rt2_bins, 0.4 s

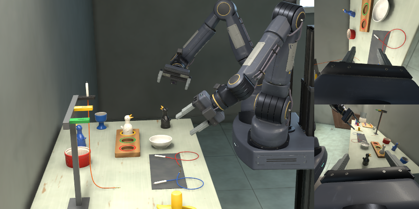R 428 -86 159, 14 97 -19, 96 -9 26, 110. L 382 384 139, 79 -12 -60, -61 -10 -79, 66. Camera 411 2031 715, 4 -96 -29, -100 -3 -3

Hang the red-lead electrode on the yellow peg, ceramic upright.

0 128 128 128 128 128 128 0 143 122 119 171 140 89 120
